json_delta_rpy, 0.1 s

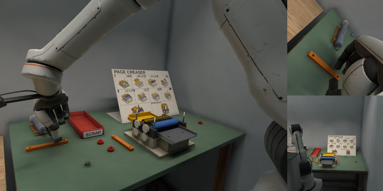R 607 356 36, 4 -26 -96, 98 20 -1, 13, tips 24 42 154, 25 91 156, 9 62 105, -14 57 94, -30 56 85. Base. Camera -39 358 335, 87 -45 -20, -44 -89 8

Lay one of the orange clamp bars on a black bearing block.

{"arm": {"position": {"x": -0.7, "y": 3.4, "z": -3.0}}}
